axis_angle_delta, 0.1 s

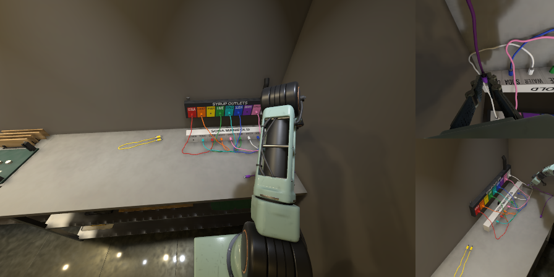R 648 -380 122, 50 -21 -84, 1 97 -24, 14. Base. Head -4 44. Camera 2 129 756, 72 -5 -69, -7 -100 0

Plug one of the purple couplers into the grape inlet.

position: 2.2 -0.8 -3.6; rotation: -0.05 -0.71 0.71 0.7; gripper: 0.7
head: 0.2 0.1
